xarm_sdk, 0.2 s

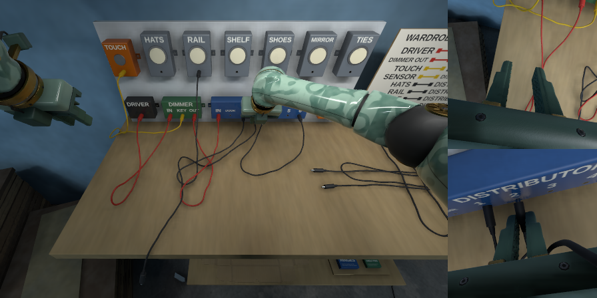R 703 -104 60, 52 1 -85, -1 -100 -2, 10. L 508 316 206, 52 0 -85, 0 -100 -1, 27. Base. Head 0 45. Camera 156 0 469, 71 0 -71, 0 -100 0
right.set_servo_cartesian([703.3, -104.0, 59.8, -178.5, -31.4, -1.2])
right.set_gripper_position(79)
left.set_servo_cartesian([507.7, 316.1, 206.4, -179.6, -31.2, -0.1])
left.set_gripper_position(210)
base.move(0.0, 0.0, 0.0)
head.move(0.1, 45.0)

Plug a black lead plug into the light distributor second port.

right.set_servo_cartesian([714.1, -105.0, 59.5, -178.4, -32.1, -1.2])
right.set_gripper_position(1)
left.set_servo_cartesian([509.5, 316.4, 205.4, -179.7, -31.1, -0.1])
